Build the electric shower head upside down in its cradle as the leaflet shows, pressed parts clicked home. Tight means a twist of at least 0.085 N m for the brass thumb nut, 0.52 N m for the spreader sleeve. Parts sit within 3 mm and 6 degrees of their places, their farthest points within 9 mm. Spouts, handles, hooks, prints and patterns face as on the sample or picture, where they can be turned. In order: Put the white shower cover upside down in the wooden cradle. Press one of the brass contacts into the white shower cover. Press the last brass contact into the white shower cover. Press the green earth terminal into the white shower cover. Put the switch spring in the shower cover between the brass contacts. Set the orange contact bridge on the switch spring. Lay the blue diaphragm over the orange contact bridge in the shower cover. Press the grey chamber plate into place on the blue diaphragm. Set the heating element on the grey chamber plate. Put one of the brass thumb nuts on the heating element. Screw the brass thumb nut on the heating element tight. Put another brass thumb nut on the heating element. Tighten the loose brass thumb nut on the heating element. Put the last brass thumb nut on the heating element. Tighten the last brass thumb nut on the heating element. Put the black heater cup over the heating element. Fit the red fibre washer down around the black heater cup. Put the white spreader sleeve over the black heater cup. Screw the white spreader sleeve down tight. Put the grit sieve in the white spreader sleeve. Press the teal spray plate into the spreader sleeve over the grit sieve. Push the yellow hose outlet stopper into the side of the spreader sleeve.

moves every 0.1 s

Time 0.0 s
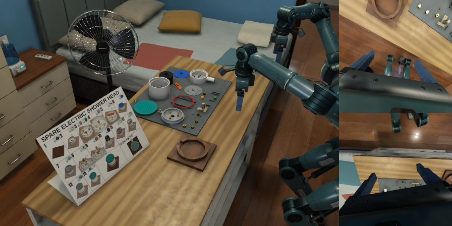C538 R633677588499600500481500402110e690639634 L576687511500600500520500598110e626644456

hold
R500497500 L500497500
R500490500e500491500 L500490500e500491500
R500482500e500482500 L500482500e500482500
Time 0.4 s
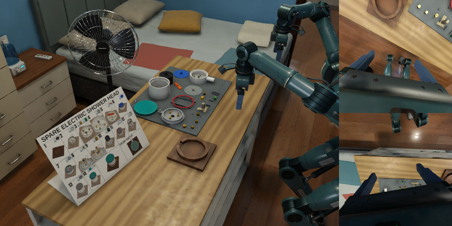C538 R633676588500600500480500402110e690637634 L576685511500600500520500598110e626643456

R500476500e500477500 L500476500e500477501
R500474500e500477499 L500475500e501478501
R500476500e500478499 L500476500e500478501
R500481500e500480501 L500481500e500479499
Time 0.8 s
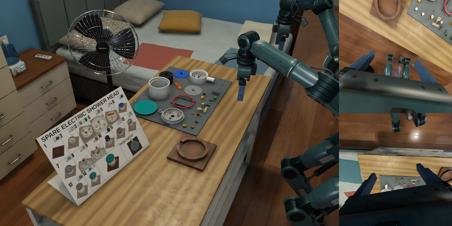C538 R633664588499600500481500402110e690628634 L576673511500600500520500598110e626633456

R500489500e500483502 L500489500e499483498
L500497500
hold
hold
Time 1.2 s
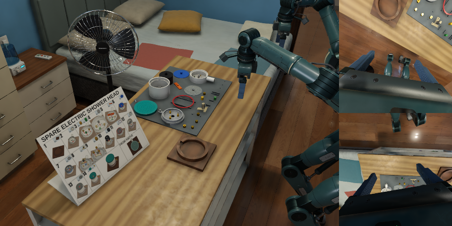C538 R633663588499600500481500402110e690623634 L576672511500600500520500598110e626629456

hold
hold
B501500502
B502499510
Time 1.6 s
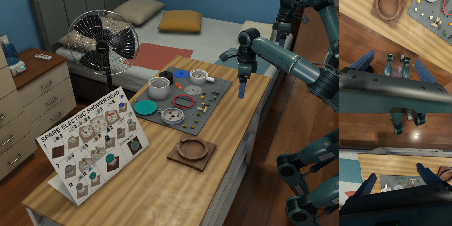C538 R633662588499600500481500402110e690623634 L576672511500600500520500598110e626629456

B504498521
B507496532
B510495542
B512495552
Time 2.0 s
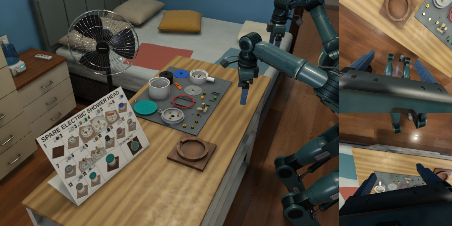C538 R625662583499600500489500401110e678623634 L575671501500600500511500599110e630629450

B513495560
B515494568
B516493574
B517492578
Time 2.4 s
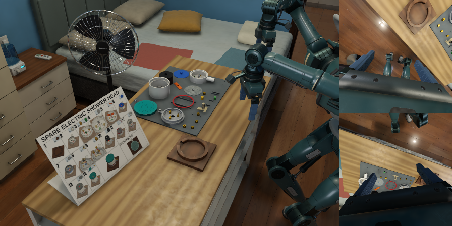C538 R609662568499600500509500400110e651623629 L576672478500600500491500600110e639629439

B518492580
B518492581
B518493580
B518493577
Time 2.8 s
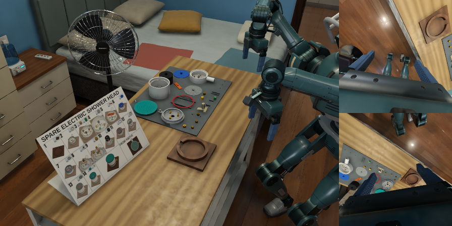C538 R592662544500600500535500406110e620623615 L584672448500600500465500594110e653629429

B517493575
B515493569
B514494563
B512495555
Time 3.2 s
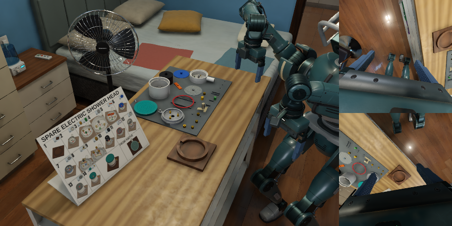C538 R584662523500600500553500415110e596623598 L595672428500600500447500585110e667629422

B510496545
B508496535
B505497525
B503499515
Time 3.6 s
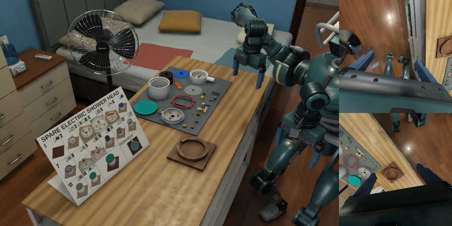C538 R581662513500600500561500421110e585623587 L601672419500600500439500580110e675629420

hold
B501499500
B501497499
B503495499
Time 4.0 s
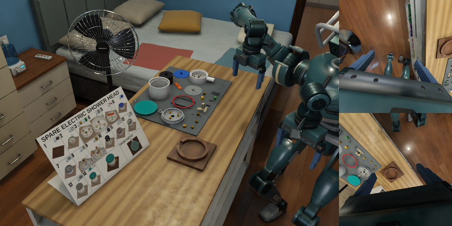C538 R581662513500600500561500421110e584623586 L601672419500600500439500579110e676629420

B504494500
B504493500
B504492500
B505491500
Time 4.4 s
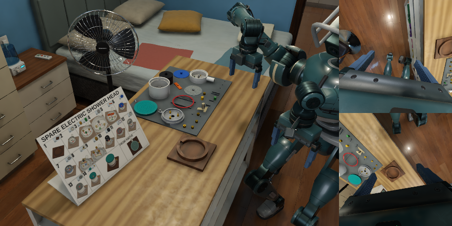C538 R577662514499600500561500421110e581623587 L598672420500600500439500579110e672629421

B506491500
B506491500
B505492500
B504492500
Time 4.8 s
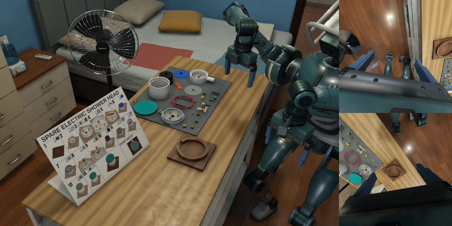C538 R573662516500600500561500421110e577623589 L593672422500600500439500579110e668629423

B504493500
B504494500
B503496500
B502497500
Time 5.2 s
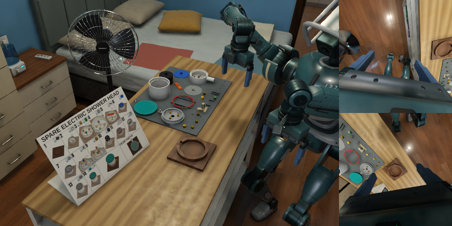C538 R570662517500600500561500421110e574623590 L591672423500600500439500579110e665629424

hold
hold
hold
hold
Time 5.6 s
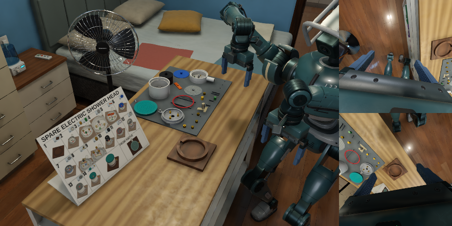C538 R570662517500600500561500421110e573623590 L591672423500600500439500579110e665629424

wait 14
R500499500500500500460 L501500500
R500495501500500500460 L505502498500499500500
R499492504500501500460 L512506496500498500500
R498495513500503500460 L522512492500496500500
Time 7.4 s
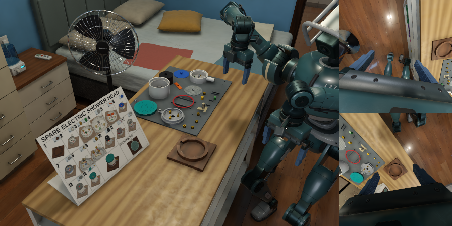C538 R570661518500600500560500420087e574623591 L593673422500600500438500579110e668629422

R495502524500506500460 L531517489500495500500
R493511537500509500460 L536519488500494500500
R492518544500511500461 L536519489500494500500
R490523547500512500500 L531518490500495500500e532505488
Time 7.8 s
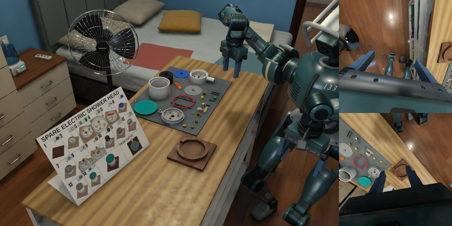C538 R567664532500600499550500414051e573631603 L607680417500600500432500573110e682632415

R490525547501512500500e499543539 L527515491500495500500
R491526547501511500500e498551535 L526515491500495499500
R491526545501511500500 L528516490500495499500
R493520535500509500500 L524514492500496500500
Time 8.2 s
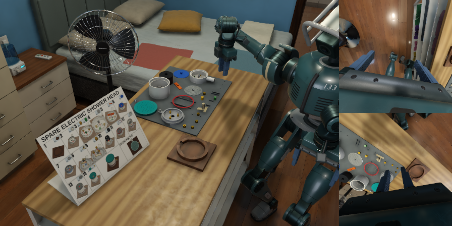C538 R563676551499600499535500406030e573652619 L619687414500600500427500568110e694635411

R495513525501506500500 L519511493500497500500
R495510520501505500500e509515513 L516510494500497500500
R496509516501504500500e510509512 L516510494500497500500
R499505509500502500500e507504507 L515508496500498500500
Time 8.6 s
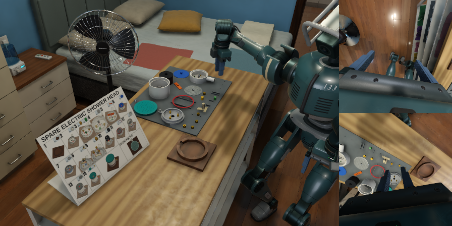C538 R561680560500600500528500404030e577660625 L626691411500600500424500565110e702638409

R499502502 L509505497
hold
hold
hold
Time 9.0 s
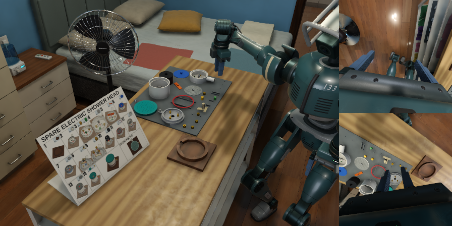C538 R561681561500600500527500404030e578660626 L629693410500600500423500564110e704640409

hold
R500501500
R498503499499501499500
R496505498497501498500
R493508498496501497500
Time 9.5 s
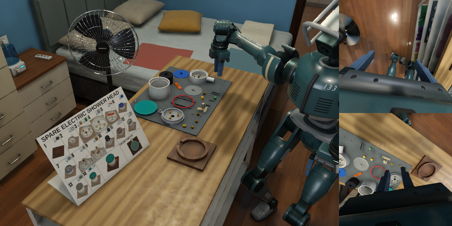C538 R560682561501600498526498403030e578661626 L629693410500600500423500564110e704640409

R491511497495501496500
R489514497494501495500
R487517499494502495500
R484521501493504495500
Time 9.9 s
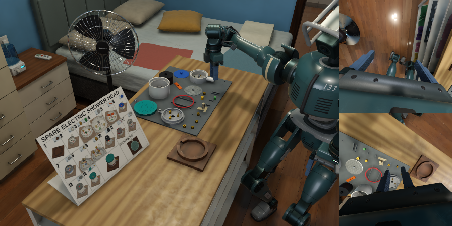C538 R556687560507599491524489404030e578667627 L629693410500600500423500564110e704640409

R483523504492505495500
R482526508492506495500e508522507 Le500499500
R481529512493508495500
R479535519494511495500
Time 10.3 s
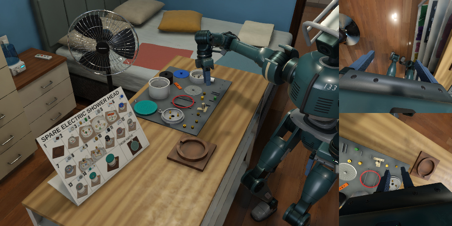C538 R548698562514597478514476404030e580676630 L629693410500600500423500564110e704639409

R479537526495512496500e520519513
R482535532497512497500e521513513
R485536539499513498500e524508514
R487535546501513499500e526507514
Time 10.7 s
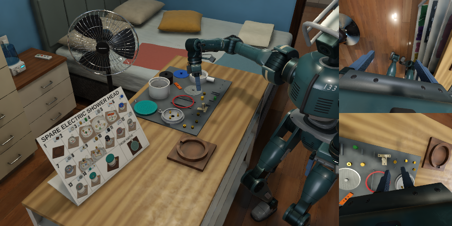C538 R540714576514594470495471405030e590683636 L629693410500600500423500564110e704640409

R490533552503513500500e528502514
R494530557504513500500e528499513
R498526561506513501500e530494513
R501521563508513502500e527491511
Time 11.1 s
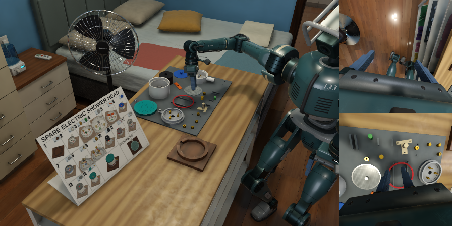C538 R537727600509596473476476406030e602682641 L629693410500600500423500564110e704639409

R504515562510511502500e527487510
R506509561510510502500e524484508
R508504558510508502500e521485506
R509501553510507502500e518484505
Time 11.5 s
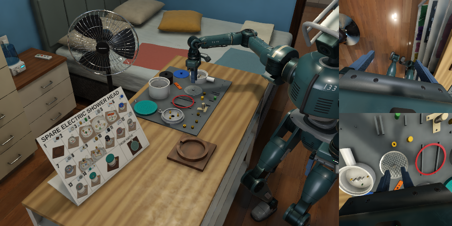C538 R539731623503599484464486408030e612677645 L629693410500600500423500564110e704640409

R509498546510506501500e515487502
R508496538508505501500e513489502
R506496530506503501500e509489501
R505497522505502501500e507491501
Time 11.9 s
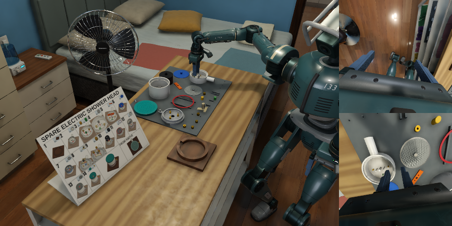C538 R543730641501600496457497410030e617671646 L629693410500600500423500564110e704639409

R503498512e503494500
R501499505e501497500
R500500501501500500500
hold
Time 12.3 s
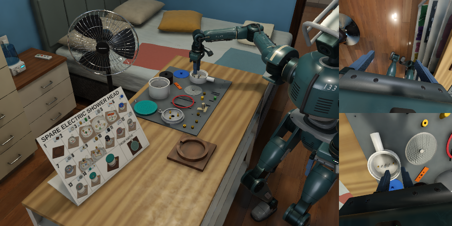C538 R543730646500600500456500410030e618670646 L629693410500600500423500564110e704639409

hold
R499501496
R498504492
R498511492
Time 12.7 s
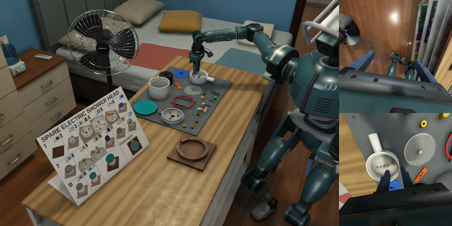C538 R543730645500600500456500410030e618670646 L629693410500600500423500564110e704639409

R498517494500501501500
R499521497
R500521499
R500516500
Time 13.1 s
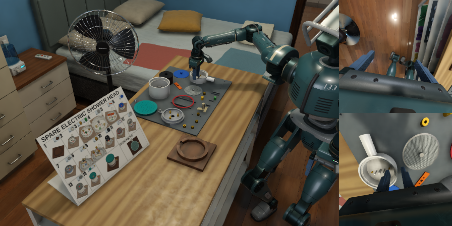C538 R543738643499600500455500411030e617670646 L629693410500600500423500564110e704639409

R500510500e498505500
R500504500
hold
R500500500
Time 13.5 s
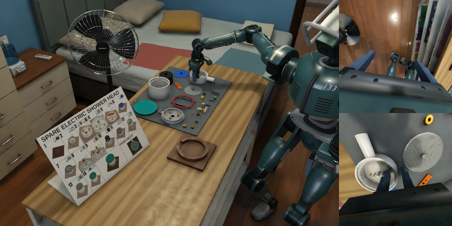C538 R543741643499600500455500411030e617672646 L629693410500600500423500564110e704640409

R500500500500500500470
hold
hold
hold
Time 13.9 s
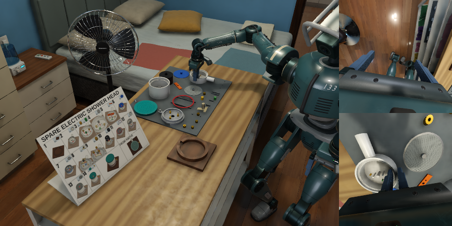C538 R543741643499600500455500411010e617672646 L629693410500600500423500564110e704640409

hold
hold
hold
hold
R500494500
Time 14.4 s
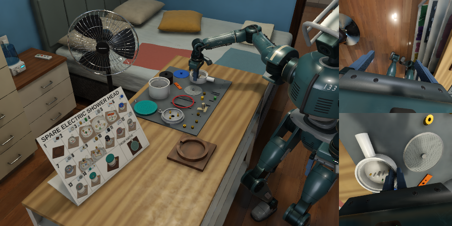C538 R543741643499600500455500411009e617671646 L629693410500600500423500564110e704640409

R500487498
R499479491500505500500
R499474482500512500500
R498476470500521500500
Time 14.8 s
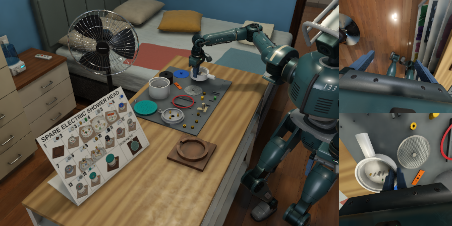C538 R542732637499600500444499417009e617670646 L629693410500600500423500564110e704640409

R498482460500527500500e493500499
R497489455500530500500e488501498
R497493455500531500500e484502497
R498497455499531500500
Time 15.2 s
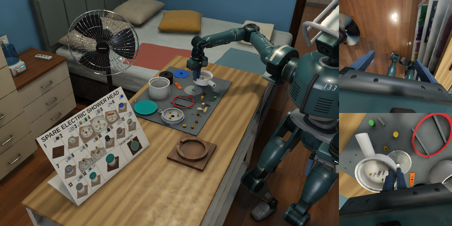C538 R541727619499600501415500448009e613670645 L629693410500600500423500564110e704640409

R498498454499531500500
R498499454499532500500
R497500455499532500500
R498500454499532500500
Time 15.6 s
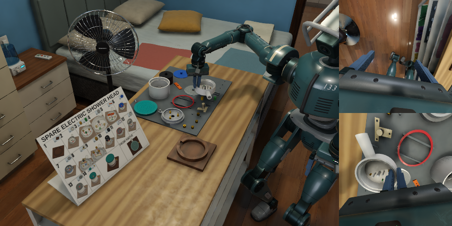C538 R540727599499600500400499492009e604670643 L629693410500600500423500564110e704639409

R498500455500531500500
R498500455500531500500
R497500455500531500500
R497499454499532500500
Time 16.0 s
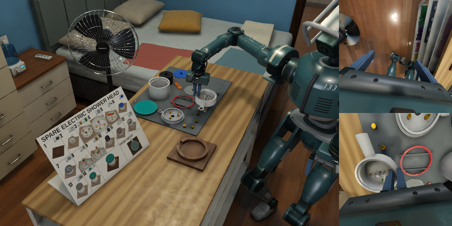C538 R539727580499600501407499536009e591671637 L629693410500600500423500564110e704639409

R498500454499532500500
R498500454500532500500
R498500455500532500500
R497500455499531500500
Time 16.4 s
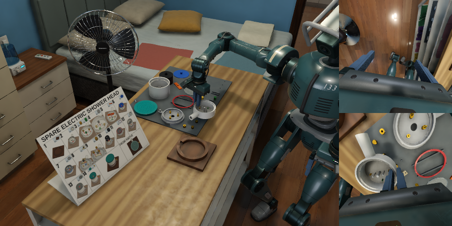C538 R538727563499600501429499570009e577674627 L629693410500600500423500564110e704639409

R498500455499531500500
R498500455500532500500e471503468
R497500455500531501500e473501466
R497499455500531501500
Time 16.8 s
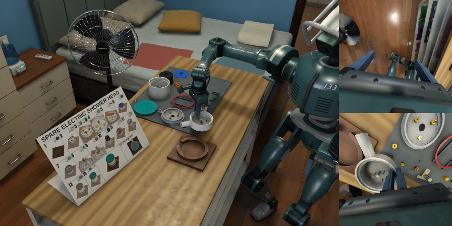C538 R537727542499600501472499596009e565675613 L629693410500600500423500564110e704639409

R498500455499531500500
R498500454499532500500 L500499500
R498501455500531500500
R498502457500529500500
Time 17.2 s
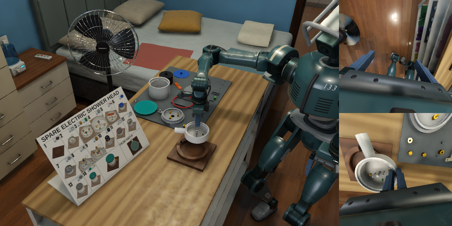C538 R536727522500600501517499599009e556677596 L629693410500600500423500564110e704639409

R498504461499527501500
R498506468499523501500
R498508477499517500500
R499510488500509500500
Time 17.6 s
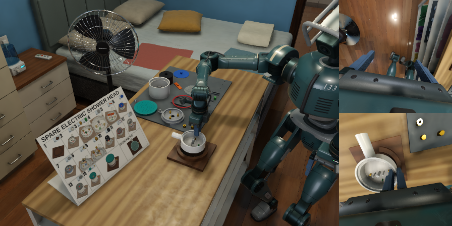C538 R536730510500600501545500589009e553679583 L629693410500600500423500564110e704639409

R500510496
hold
R500501500
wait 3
R500503501499499500500
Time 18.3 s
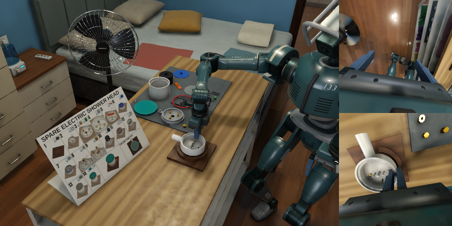C538 R536732510499600501546499589009e553680582 L629693410500600500423500564110e704640409

R500507502498499500500
R500511502
R500512501
R500512500
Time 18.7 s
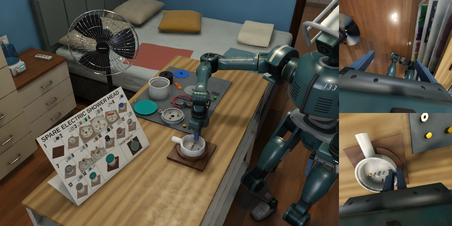C538 R536736510499600499545501589009e553682584 L629693410500600500423500564110e704640409

R500510500e500500500
R500506500
hold
hold
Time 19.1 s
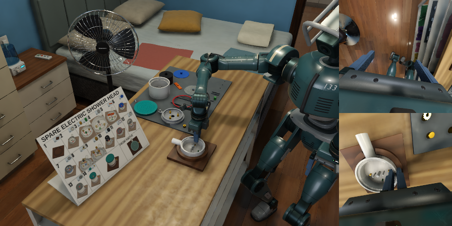C538 R536739510499600499545501589009e553682584 L629693410500600500423500564110e704639409

hold
R500503500500500500511
hold
hold
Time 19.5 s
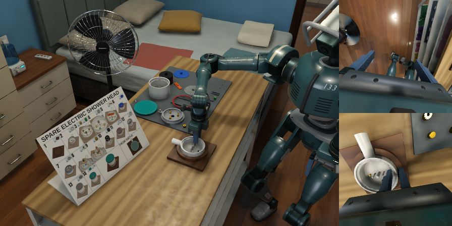C538 R536739510500600499545501589020e553682584 L629693410500600500423500564110e704639409

hold
R500499500
R500494500
R500488500
R500479502500499500500
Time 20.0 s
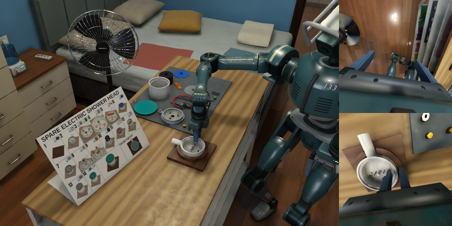C538 R536736510499600499545501589020e553681584 L629693410500600500423500564110e704639409

R499474504500496500508
R499478510500492500500
R499486516500488500500
R498495521501485500500
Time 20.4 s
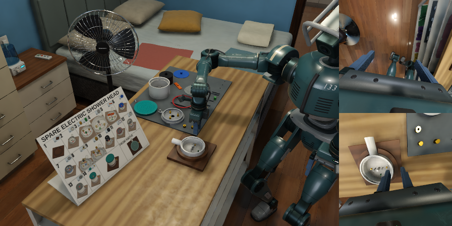C538 R535728514499600499535501594028e553678588 L629693410500600500423500564110e704639409

R498501522501482500500
R498505521500483500500
R498506519500486500500
R499506516500488500500
